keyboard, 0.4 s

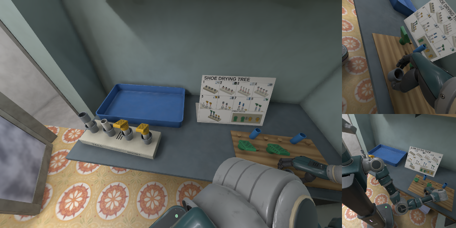R 539 607 173, -1 100 0, -59 -1 80, 49, tips 16 15 124, 24 78 125, 6 79 125, -10 40 66, -22 39 59. Base. Head -37 48. Camera 1476, 0 75 67, 100 0 0

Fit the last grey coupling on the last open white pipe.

> x15 thumb -1 6 0 index 0 -7 0 middle 0 -7 0
